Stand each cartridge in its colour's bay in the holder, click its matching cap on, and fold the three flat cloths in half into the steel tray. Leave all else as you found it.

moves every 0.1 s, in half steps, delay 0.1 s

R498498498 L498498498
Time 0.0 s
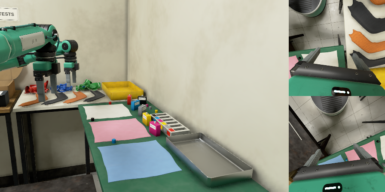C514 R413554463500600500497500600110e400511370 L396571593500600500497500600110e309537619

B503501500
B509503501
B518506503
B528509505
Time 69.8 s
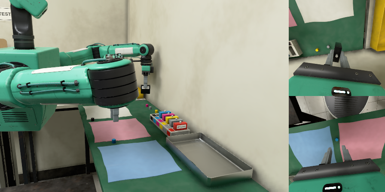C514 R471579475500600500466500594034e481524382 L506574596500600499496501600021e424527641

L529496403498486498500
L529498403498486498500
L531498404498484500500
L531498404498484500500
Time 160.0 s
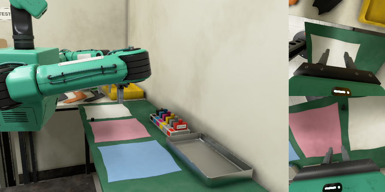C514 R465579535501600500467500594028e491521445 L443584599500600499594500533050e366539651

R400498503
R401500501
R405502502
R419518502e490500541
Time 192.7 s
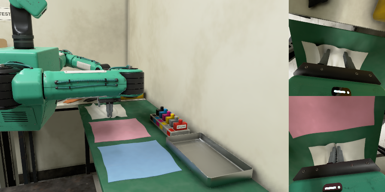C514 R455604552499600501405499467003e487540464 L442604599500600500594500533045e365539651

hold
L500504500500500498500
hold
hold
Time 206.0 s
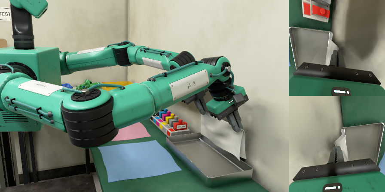C514 R573570426548586516419550471003e471538364 L559572470547587517582450529003e477520536

R496526499 L492526501e500514500
R498526502e500506500 L496526501
R496528501 L496526501
R492524499500500500500 L490522498
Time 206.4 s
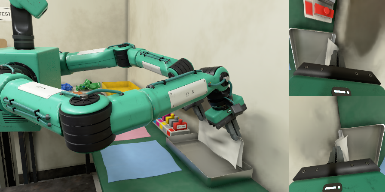C514 R573576426548586516419550471003e470540363 L558578470547587517582450529003e477522536

R484522498500500502500 L482518497498502500500
R481514495500500502500 L478512497498502502500
R477510494500500502500 L476510496
R477510494499500504500 L477510494500500502500
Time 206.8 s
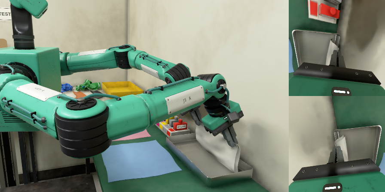C514 R570580425546587516418549471003e468542361 L554581468546587516582451528003e478523538

R477512494 L479512495499498504500
R481510495498500502500 L482510497
R484506498 L486506498
L492500501
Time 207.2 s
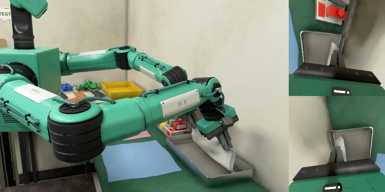C514 R566582423545588515417547470003e466542359 L551584467545588516583453529003e478524538

R496498501
hold
L498498502
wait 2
R494500501500500502500 L494502501
R490506498 L490508498500500502500
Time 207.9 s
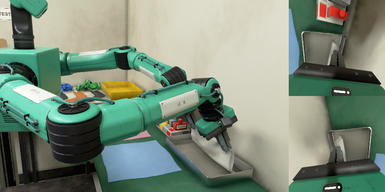C514 R565583423544588515417547470003e466542359 L550584467544588516583453529003e478524538

R486514496499500504500 L486514496497500504500
R483520495499500506500 L481518495497502506500
R481522495497500506500 L479522495497502508500
R481522493497500506500 L479522495497500508500
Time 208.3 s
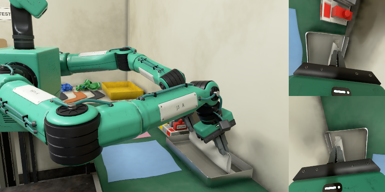C514 R563586422541590515415544470003e465544358 L548588466542590514585456529003e478527539

R481522493499500508500 L481522495497500506500
R481520495499500508500 L481522495497500506500
R480520497497500506500 L481522495497500506500e501512494
R482520497497500506500 L481520495499500506500
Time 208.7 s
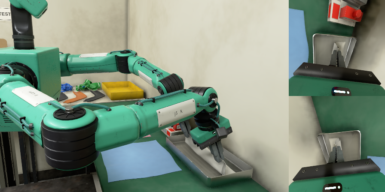C514 R559591420537592513413539470003e464545356 L544593464537592512587461530003e479530539

R483520495497500508500 L482520497499500508500
R483520495499500508500 L482520497497500508500
R483518495499500506500 L484520498497500506500
R484516496497500506500 L482518497497500506500
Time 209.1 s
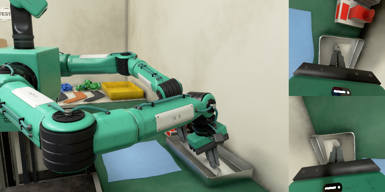C514 R555597419531594512411533469003e463546356 L540599463532594511589467531003e479532539

R486512498 L486514498
R490508500497500504500 L490508498499500504500
L494504499500500502500
R498500500
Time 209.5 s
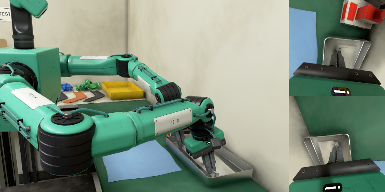C514 R553599419529595510410531468003e463547356 L538601462529595510590469531003e479534539

hold
hold
R496498501 L494498501
R492498501500500498500 L492498501
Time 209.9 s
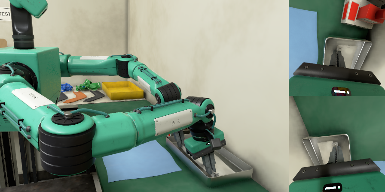C514 R553600418529595510410531468003e463547356 L538601462529595510590469531003e479534539

R490498500 L492498501
R490498498 L492498501
R494498501 L494498501
L496498501
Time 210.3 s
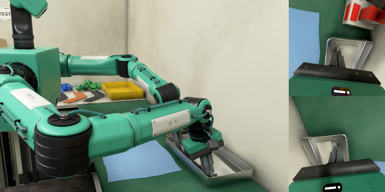C514 R552600418530595510410531468003e461547354 L537601462529595510590469531003e479534539

hold
hold
R498498502500500500511 L498498502500500500511
hold
hold
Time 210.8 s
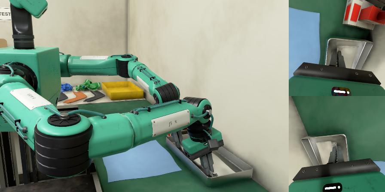C514 R552600418529595511410531468003e462547355 L536601462529595510590469531014e479534539

hold
hold
hold
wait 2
R498492502 L498494502
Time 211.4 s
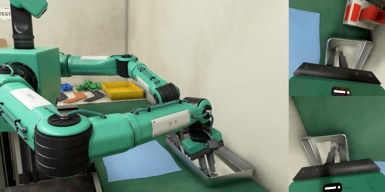C514 R552600418529595511410531468014e462547355 L536601462529595510590469531014e479534539

R498488502 L498490502
R498486500e502488500 L496484501
R496482499500500500507e502488500 L496482501500498500506e499492494
R496474499 L496476499e497484493
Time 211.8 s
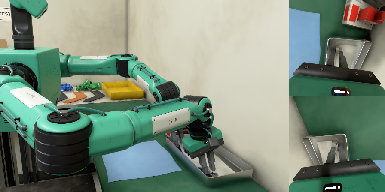C514 R552597418529595510410531468021e461545354 L536599462529595510590469532020e479533539

R496468501500500502507 L496468499498500502508
R496462501497500504500 L494464501497500504500
R496458501497500506508 L495460503497500506508
R496458501497500506500 L496458501499500506500
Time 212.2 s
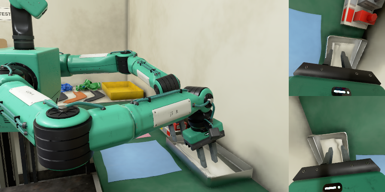C514 R551590418527596509410528468036e462543355 L536592462527596509590472532036e479529540

R496460501499500506504 L496460501499500506504
R496468501499500506500 L496468499
R498476502 L496476501497500504500
R498484502 L496486501
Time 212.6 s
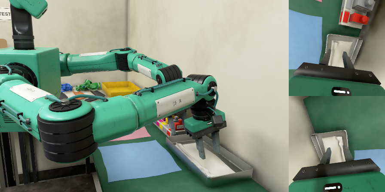C514 R551583418523597509409525468040e464540356 L535585461523597508591476533040e478526540

L498494502500500500500
R498498500
hold
hold
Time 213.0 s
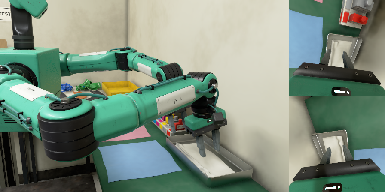C514 R551583417523597509409525468040e464540356 L535584461523597508591476532040e478526540

hold
R488498510498500502500 L488498510
R475498518498500502503 L475498520500500502503
R456496534497500504500 L456498536497500504500
R440496546497500506500e500494500 L440496547497500506500e502490567
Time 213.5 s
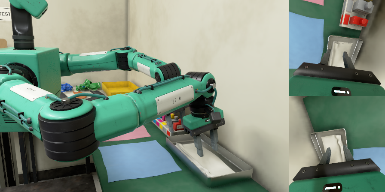C514 R547583420522597508408523468043e464540356 L532585464522597508592477533043e479526546

R431496554497500508500e504490503 L433496556499500508500
R427496554499500508500 L428496558499500508500
R427498554499500508500 L429498556499500508500
R427498554497500508504 L429498556498500510504
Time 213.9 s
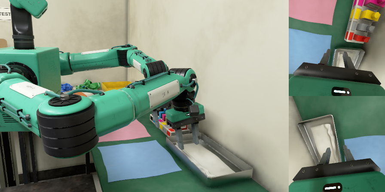C514 R533583431517598506407518467043e464539356 L518584476518598506593481533043e478524563

R428498558497500508500 L428498558497500510500
R430500558497500508505 L430500560497500508500
R432504560497500508500 L432502562499500508500
R432506560499500508500 L433506565499500508500e482504566
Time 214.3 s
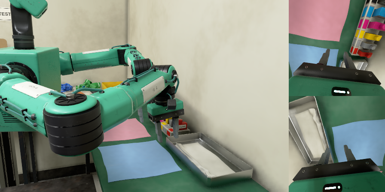C514 R517583443512599503406513467048e467539360 L503584488512599504593487533047e475525578

R436508563499500506500 L437510565499500508500e477500571
R438512563499500506500 L439512568499500506503e475508569
R441514566497500506500 L443514570499500506500e471512570
R443516568497500506504e537500548 L445516570499500506503
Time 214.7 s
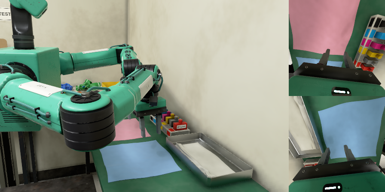C514 R504586456508600502406508467048e474540367 L490587502508600503594491533050e470526594

R443518568499500506500 L445516570499500506500
R443516568499500506500 L445516568499500506500
R443516568 L445518568499500506500
R443516566499498504500 L445516568499500506500
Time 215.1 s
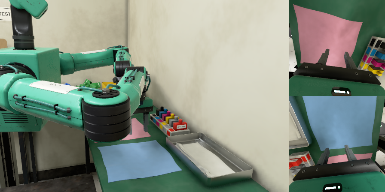C514 R490590473504600500406504467052e481541380 L477591519504600501594496533052e461529610

R446518565499500506500 L446514565499500506500
R448516559499500506500 L450514559499500504503
R463510545 L463512545499500504500
R476506527 L475508529
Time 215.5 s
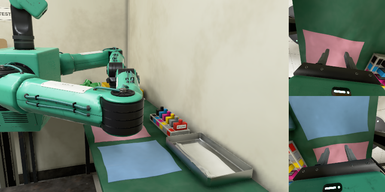C514 R480594484501600499406500467052e487544392 L467594531501600500594499533055e451532622

R488504510 L488502510
hold
R498498500
R498498500
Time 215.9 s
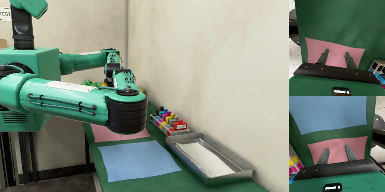C514 R478594486500600499406500467052e488544394 L465595533500600500594500533055e449533624

hold
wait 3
R499500496 L500500498
hold
hold
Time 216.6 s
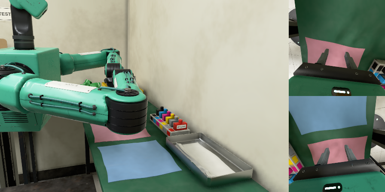C514 R478595486500600499406500467052e488544394 L465595533500600500594500533055e449533624

L498498498
hold
hold
R500502500 L498502500
R500508500500500502500 L496508499
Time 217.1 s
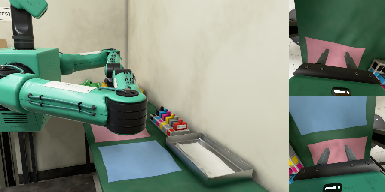C514 R478595486500600500406500467052e488544394 L465595533500600500594500533055e449533623

R498516498 L496516497
R498520498 L497522495e504508499
R500522498502500500500 L497522495
R500520500 L496522497
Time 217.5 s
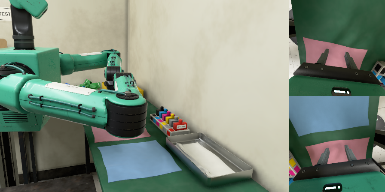C514 R479600486499600500406499467052e487547393 L465600532500600501594500533055e450534623

R498518500 L498518498
R498512500 L498512498
R498508498 L498508500
R498504498 L498506500
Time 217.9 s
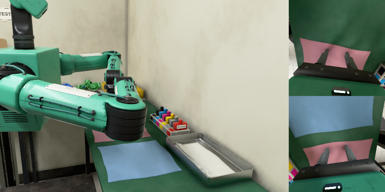C514 R479603486499600500406499467052e487549393 L465603532500600501594500533055e451537623

L498502500500500502500
hold
hold
hold
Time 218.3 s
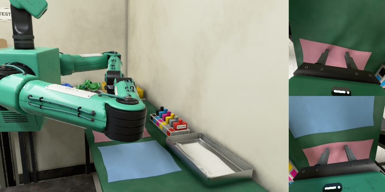C514 R479603486499600500406499467052e487549393 L465604532499600500594501533055e451537623

R498500500
L500500500
R498502500500502500500 L500502500
L498502500500502498500
R498502500 L498502498
R498502500 L498502498
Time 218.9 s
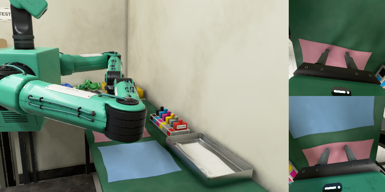C514 R479603486499600500405499468052e487550393 L465604532500600500595500532055e451537623

R498502500 L498502500
R498502500 L498502500500500500497
hold
hold
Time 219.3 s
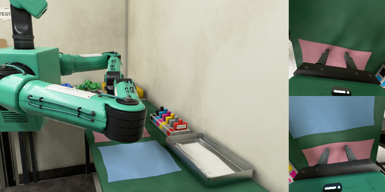C514 R479604486499600500405499468052e487550393 L465605532500600500595500532052e451537623

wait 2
R498504500 L500504500
R498504500500500500492 L500504500500500500492
hold
R498504500500500500490
hold
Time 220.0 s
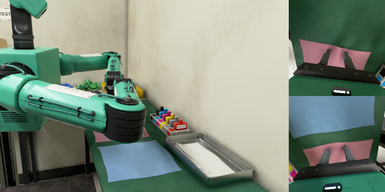C514 R479604486500600500405500468037e487550393 L465605532500600500595500532045e451538623

R498504498500500502509
hold
hold
hold
